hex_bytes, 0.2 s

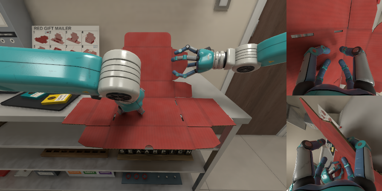R 133 120 449, -89 16 42, -8 87 -49, 62, tips 0 -38 123, 40 0 123, 0 38 123, -37 0 123. L -39 231 323, 0 74 67, -71 -48 52, 36, tips 0 27 123, 23 0 121, 0 -23 121, -26 0 123. Base. Head 0 32. Camera 1055, 0 52 85, 100 0 0

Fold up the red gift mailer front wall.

6E485875F7897B3597822800800800800800800800800800800800800800800800800800800A2880080080081A8008088007E6808800800800800800800800800
